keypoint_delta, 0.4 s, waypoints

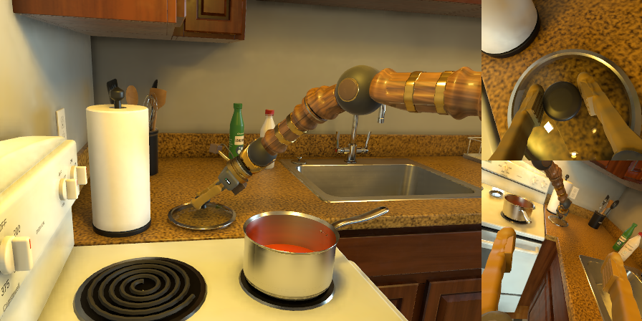R 739 115 863, -100 7 -1, -2 -14 99, 100. L -89 354 924, -73 67 11, 15 0 99, 38. Camera 407, 1 26 97, 100 -4 0

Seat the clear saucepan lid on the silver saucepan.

R500500500500500501500500501 L500500500498501487502501513
